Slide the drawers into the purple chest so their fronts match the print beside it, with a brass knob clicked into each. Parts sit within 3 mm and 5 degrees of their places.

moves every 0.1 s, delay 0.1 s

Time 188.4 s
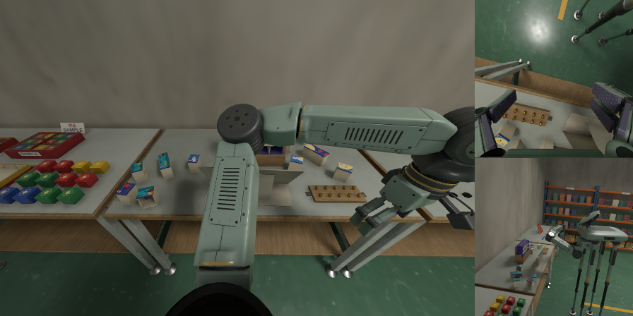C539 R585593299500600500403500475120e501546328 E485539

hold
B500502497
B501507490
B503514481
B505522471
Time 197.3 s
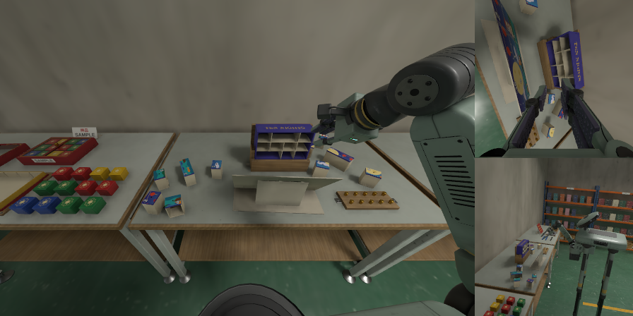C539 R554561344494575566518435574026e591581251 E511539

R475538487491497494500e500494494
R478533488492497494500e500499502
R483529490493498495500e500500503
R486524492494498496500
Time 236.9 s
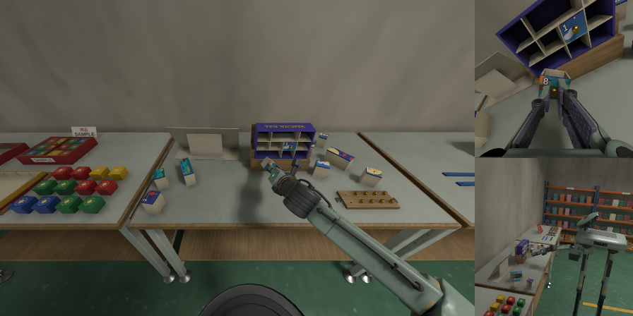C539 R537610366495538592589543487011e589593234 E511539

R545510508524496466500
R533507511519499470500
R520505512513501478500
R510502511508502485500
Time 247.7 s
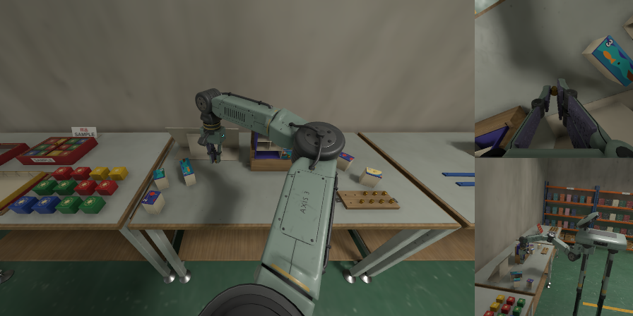C539 R471607382500600499411501547011e538552322 E511539

R435501511501527500500
R444505509501523500500
R462508507501516501500e465505508
R481510504501509501500e484503503
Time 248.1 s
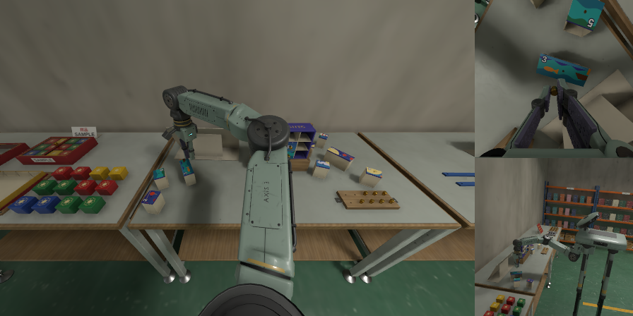C539 R444607387501600499435501576011e513553330 E511539

R495507502
R499504501500502500500
hold
R501500500500500500500
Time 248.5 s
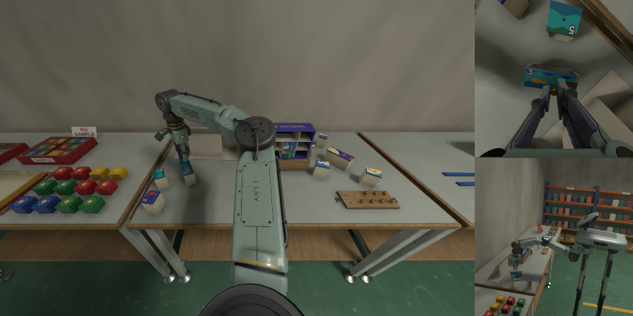C539 R439610388500600500442500581011e509553331 E511539

hold
hold
R499504496
R499507492
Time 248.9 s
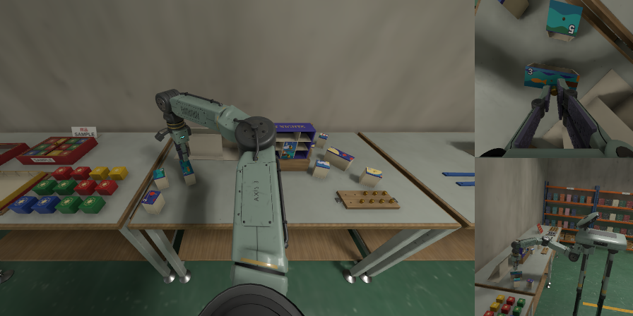C539 R439610388500600500442500582011e509553331 E511539

R499510493
R500510498
R500511500
R500509500
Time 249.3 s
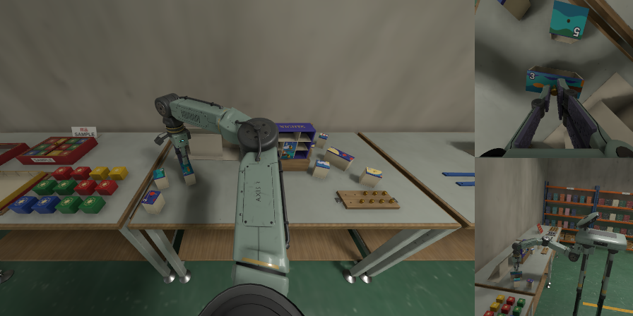C539 R439613386500600500442500581011e511555331 E511539

R500505500
hold
hold
hold
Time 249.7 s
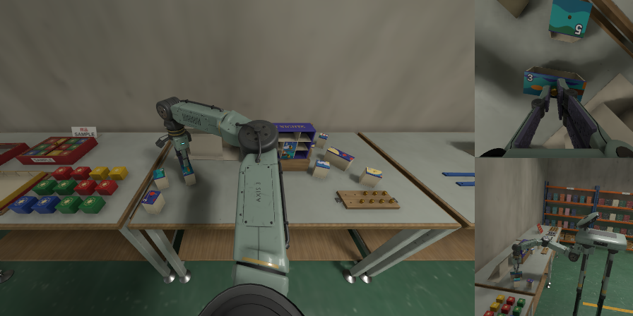C539 R439616386500600500442500581011e511556331 E511539

R500503500
R500507500
R500510500
R500513500
hold
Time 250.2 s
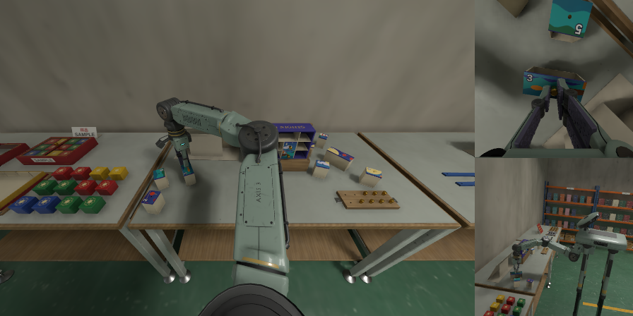C539 R439616386500600501442499582011e511557332 E511539

hold
R500515500
R500516500
hold
hold
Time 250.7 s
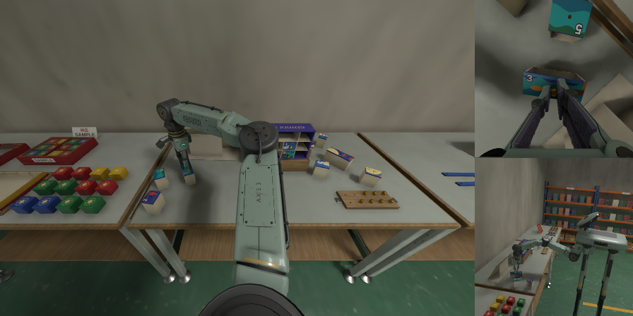C539 R439616386499600501442499582011e511557332 E511539

hold
hold
R501505500499500499510e499499500
R501498500e498495499
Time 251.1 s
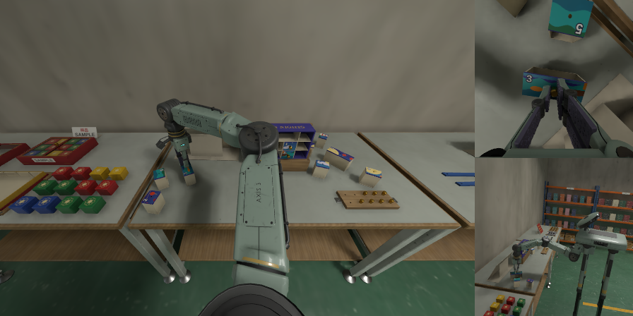C539 R439617386499600501442499582011e511557332 E511539

R500495501
hold
hold
hold
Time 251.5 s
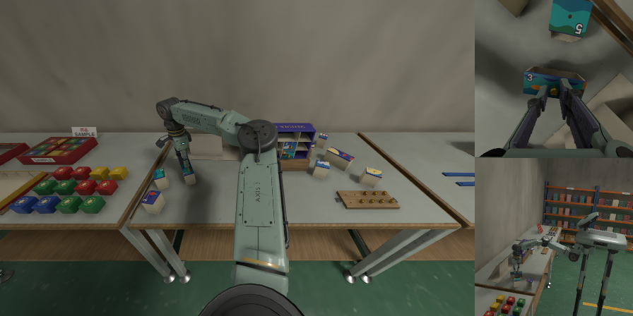C539 R439616386500600500442500582021e511556331 E511539

hold
hold
R500495500
R499490500
R497489503
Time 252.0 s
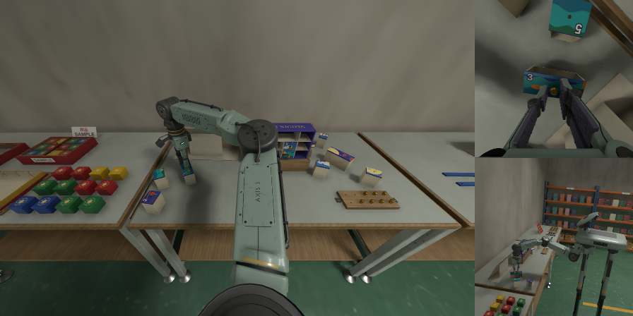C539 R439615386500600500442500582021e511556331 E511539

R495493507
R494500509
R494505509
R496507506
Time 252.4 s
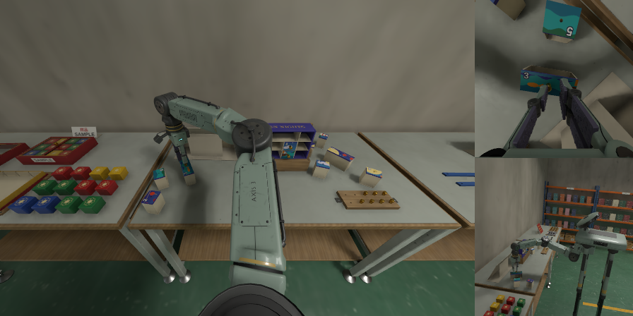C539 R437613389500600500442500582021e507555331 E511539

R498508502
R500513501
R500516501
R499517501
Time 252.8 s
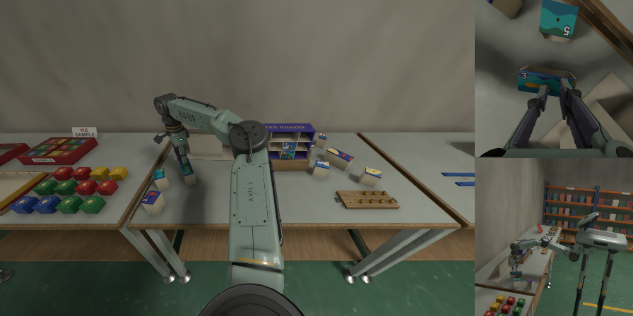C539 R436613390501600500442500582021e505557333 E511539

hold
hold
R499516501
R499515501
R499509501
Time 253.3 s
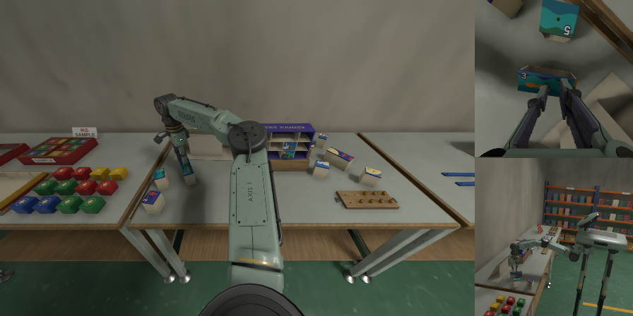C539 R436613390501600500442501582021e505557333 E511539

R500503500e505497499
R504499494e513493497
R509497488e520492496
R508497490e516494497
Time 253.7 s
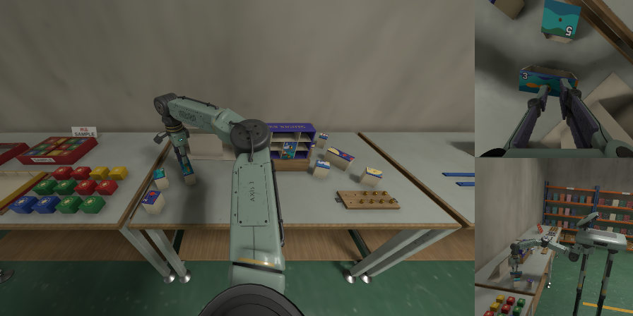C539 R438613388501600500442501581021e507556331 E511539

R503501496
R499508499
R500513500
R501510500
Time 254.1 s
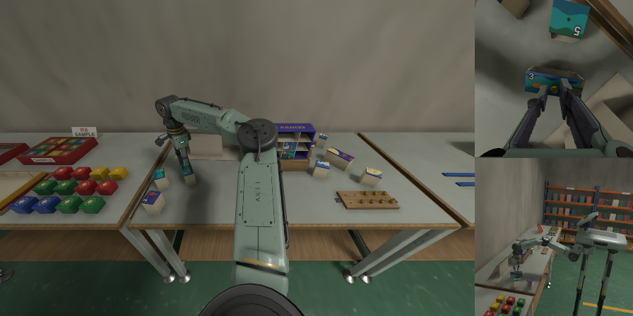C539 R439615386500600500442500581021e511556331 E511539

hold
R500501500
R500501500500500500479
hold
R500500500
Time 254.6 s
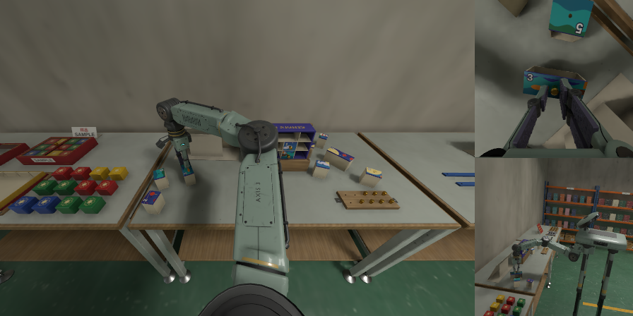C539 R439617386500600500442500582019e511556331 E511539

hold
hold
hold
hold
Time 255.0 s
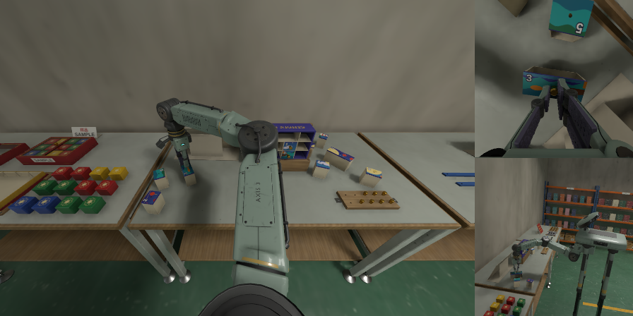C539 R439617386500600500442500582012e511556331 E511539

hold
R500493500
R500486500
R502482499500497500500
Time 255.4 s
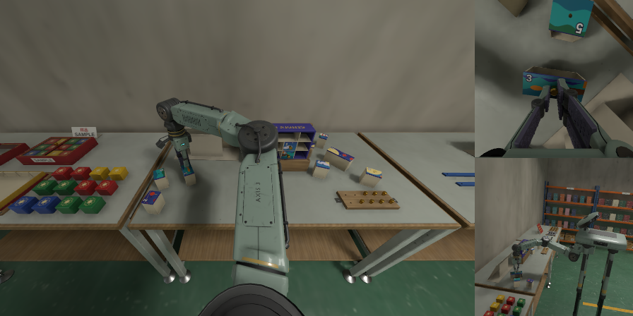C539 R439616386500600500442500582011e511556331 E511539

R504482498500494500500
R511482495500488500500e510489495
R517482492500482500500e519488492
R523485490502473500500
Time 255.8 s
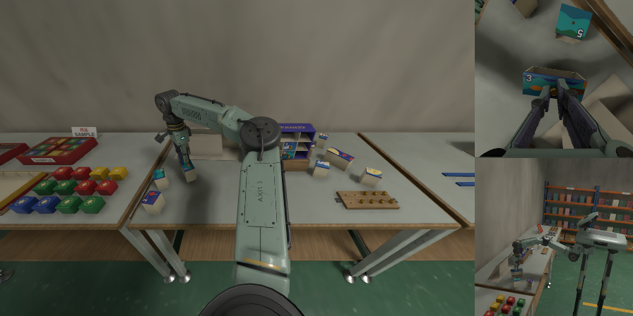C539 R442607384500600500432500574011e515551329 E511539

R526489489503466499500
R528493489506459499500e537496489
R528495490508455498500e539497487
R528497490510452497500e542500484
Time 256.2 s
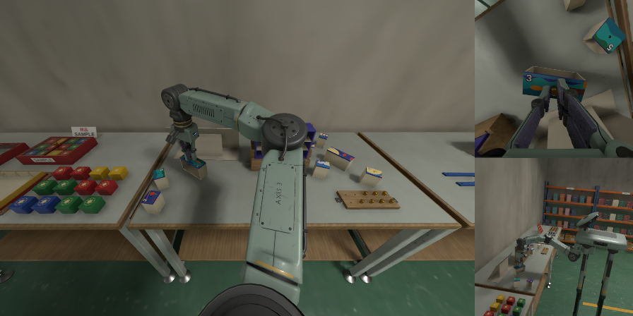C539 R451603380500600506408497539011e526549326 E511539

R529498491512450496500e544503482
R529500491514449496500e548507478
R528500491516450495500e549510475
R529501491518450494500e550515471
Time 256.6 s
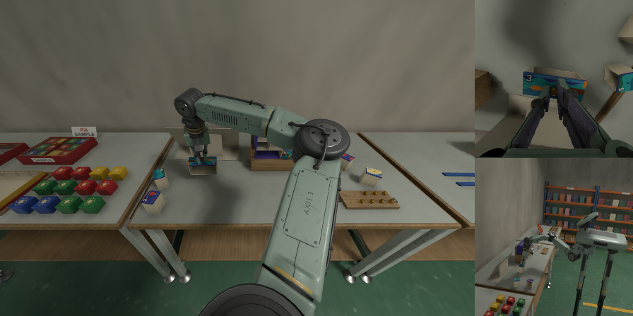C539 R463602377495597522404502471011e544550318 E511539

R528501492518452493500e548517468
R529502493519453492500e547522465
R528502493520456491500e544525463
R529503493522458490500e542527459
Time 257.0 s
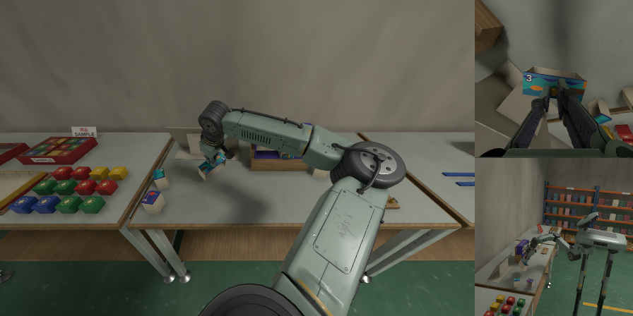C539 R474603373483590539444524420011e563557305 E511539

R528503494523461490500e538527456
R529504494525464488500
R529504494525468487500
R529504494526471486500
